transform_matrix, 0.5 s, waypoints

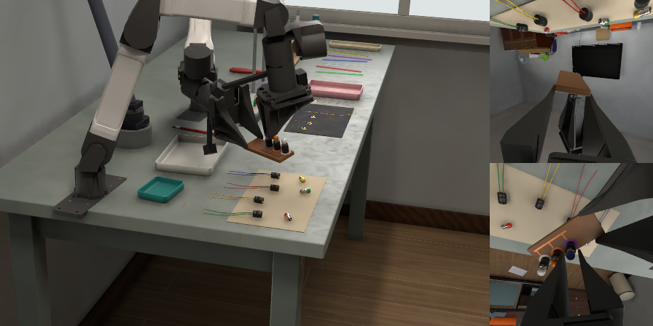R 396 -156 138, 13 18 -98, -63 77 6, 19. L 354 -140 109, 89 -41 -22, 46 86 24, 41. Camera 865 -1654 714, -30 87 -38, 94 34 3
right matrix: -0.765 -0.632 0.125 0.396 -0.609 0.773 0.178 -0.156 -0.209 0.060 -0.976 0.138; gripper: 0.019
left matrix: -0.088 0.457 0.885 0.354 0.306 0.858 -0.412 -0.140 -0.948 0.235 -0.215 0.109; gripper: 0.041

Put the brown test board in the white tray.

right matrix: -0.158 -0.980 0.124 0.394 -0.967 0.178 0.179 -0.157 -0.198 -0.091 -0.976 0.139
left matrix: -0.088 0.455 0.886 0.354 0.308 0.858 -0.411 -0.140 -0.947 0.236 -0.216 0.109; gripper: 0.031
